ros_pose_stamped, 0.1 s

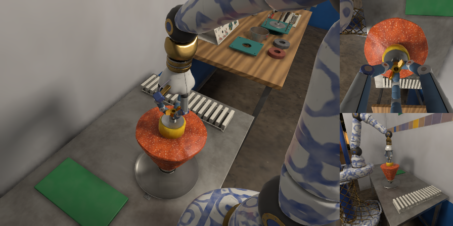R 382 -160 324, -1 0 -100, 88 -47 -1, 17, tips 0 -17 147, 14 8 146, -14 7 146. Base. Camera 182 244 767, 33 -63 -71, -85 -52 7
pose: {position: {x: 0.3815, y: -0.1603, z: 0.3243}, orientation: {x: -0.857, y: -0.515, z: 0.001, w: 0.003}}
gripper: {position: 0.0169}
thumb: {thumb_x: 0.0000, thumb_y: -0.0169, thumb_z: 0.1468}
index: {index_x: 0.0142, index_y: 0.0083, index_z: 0.1460}
middle: {middle_x: -0.0142, middle_y: 0.0072, middle_z: 0.1459}
base: {forward: 0.0000, left: 0.0000, turn_left: 0.000}

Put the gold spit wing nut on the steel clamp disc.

pose: {position: {x: 0.3818, y: -0.1608, z: 0.3192}, orientation: {x: -0.857, y: -0.515, z: 0.001, w: 0.003}}
gripper: {position: 0.0016}
thumb: {thumb_x: 0.0010, thumb_y: -0.0058, thumb_z: 0.1418}
index: {index_x: 0.0059, index_y: -0.0011, index_z: 0.1402}
middle: {middle_x: -0.0117, middle_y: 0.0034, middle_z: 0.1445}
base: {forward: 0.0000, left: -0.0001, turn_left: 0.000}
